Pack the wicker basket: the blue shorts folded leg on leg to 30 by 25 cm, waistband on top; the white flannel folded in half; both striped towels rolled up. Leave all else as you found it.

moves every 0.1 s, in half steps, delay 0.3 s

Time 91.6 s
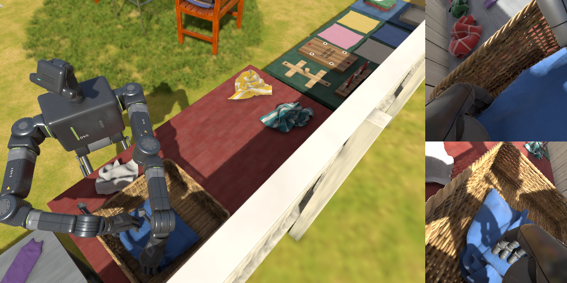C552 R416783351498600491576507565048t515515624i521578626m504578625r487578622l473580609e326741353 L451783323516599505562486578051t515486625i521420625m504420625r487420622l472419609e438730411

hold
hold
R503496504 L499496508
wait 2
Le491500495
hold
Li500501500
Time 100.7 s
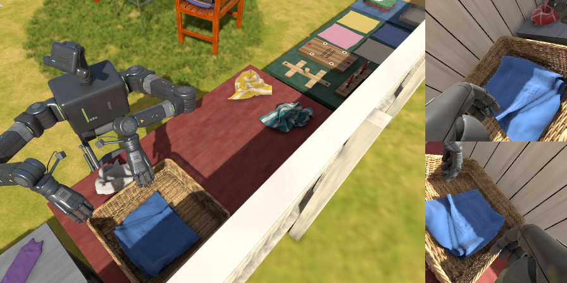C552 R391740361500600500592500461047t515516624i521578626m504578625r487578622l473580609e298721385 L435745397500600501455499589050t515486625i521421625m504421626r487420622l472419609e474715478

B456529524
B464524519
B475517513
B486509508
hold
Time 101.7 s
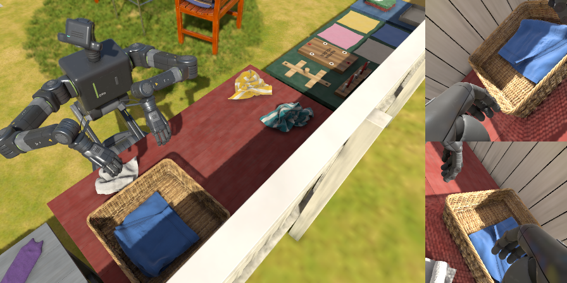C552 R404741398500600500596500471047t515516624i521578626m504578625r487578622l473580609e308721413 L443746438500600501446499584050t515486625i521421625m504421626r487420622l472419609e474715524

hold
hold
hold
hold
hold
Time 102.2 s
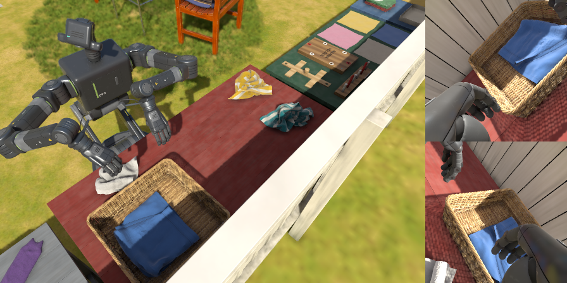C552 R404740399500600500596500471047t515516624i521578626m504578625r487578622l473580609e308721413 L443745439500600500446500584050t515486625i521421625m504421626r487420622l472419609e474715524

L490502504500498500500t500505499i500496500m500495499r500495500l501496500
L478510504500496500500i500495500m500494499
L460522503500494500500t500504500l500496500
L450530502500490500500m500498500
L441536502498490498500
L440540502498488498500
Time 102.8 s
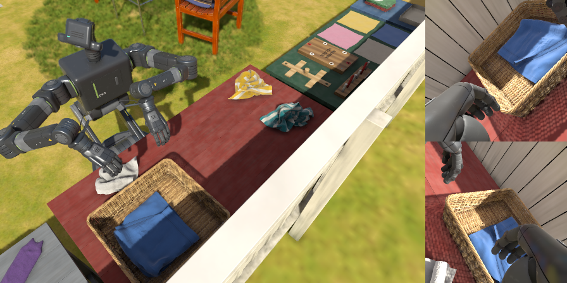C552 R404740399500600500596500471047t515516624i521578626m504578625r487578622l473580609e308721413 L442746439500600501445499583057t515489624i521417625m504417625r487416622l473415609e473715523

L440544504500488500500
L444548503500488500500
L448550503500488500500
L450550502500488500500e468518465
L450552502500488500500
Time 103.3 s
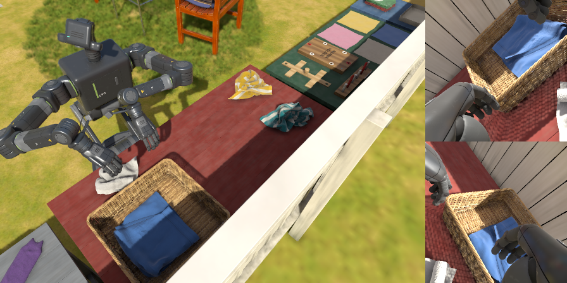C552 R404740398500600500596500471047t515516624i521578626m504578625r487578622l473580609e308721413 L427757439500600500437500577060t515491625i521416625m504415625r487415622l472413609e467719513

L450554502498486500500
L452558504500486500500
L454562504500486500500
L464562502500486500500
L472566503500486500500
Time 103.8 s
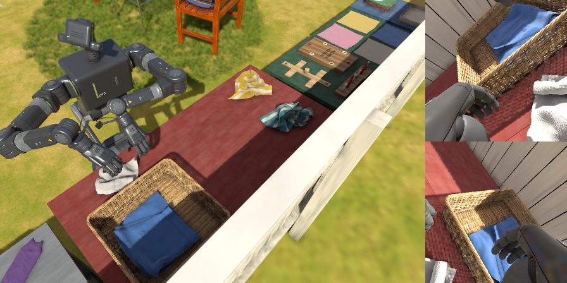C552 R404740398500600500596500471047t515516624i521578626m504578625r487578622l473580609e308721413 L416768438500600500430500571060t515491625i521416625m504415625r487415622l472413609e460723506

L486564502e482532487
L494562503500496500500
L500550502
L501536504
L501518504
